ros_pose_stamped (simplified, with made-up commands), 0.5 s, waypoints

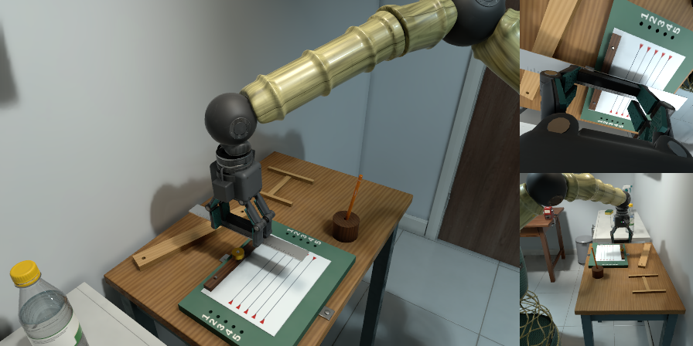R 721 235 887, -1 0 -100, -99 -10 1, 89. Base. Camera 308 639 1375, 56 -63 -53, -76 -64 -4
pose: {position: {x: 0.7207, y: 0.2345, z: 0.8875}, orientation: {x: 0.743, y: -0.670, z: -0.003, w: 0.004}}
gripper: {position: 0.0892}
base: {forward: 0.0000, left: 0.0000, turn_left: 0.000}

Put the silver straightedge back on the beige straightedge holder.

pose: {position: {x: 0.7896, y: 0.2324, z: 0.8878}, orientation: {x: 0.402, y: -0.916, z: 0.001, w: 0.001}}
gripper: {position: 0.0794}
base: {forward: -0.0001, left: 0.0000, turn_left: 0.000}
